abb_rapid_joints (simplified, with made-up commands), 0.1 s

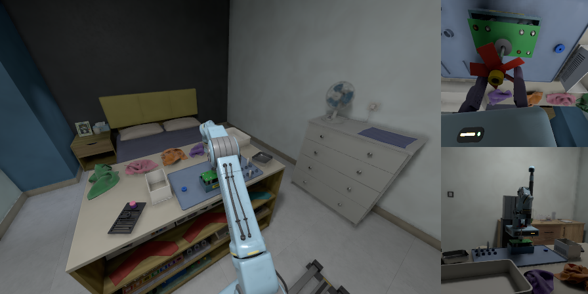R joints 15 50 -3 57 -23 87 -59, 689 -190 211, 0 -1 -100, -28 96 -1, 47. Torso joints 516. Base. Camera 17 138 729, 74 -44 -50, -51 -86 0
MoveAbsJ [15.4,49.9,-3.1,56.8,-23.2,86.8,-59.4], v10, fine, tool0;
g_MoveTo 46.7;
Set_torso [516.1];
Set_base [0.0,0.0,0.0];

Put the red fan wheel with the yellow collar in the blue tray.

MoveAbsJ [13.9,48.6,-3.8,56.7,-23.6,89.2,-57.2], v150, fine, tool0;
g_MoveTo 41.0;
Set_base [0.0,-0.2,0.0];
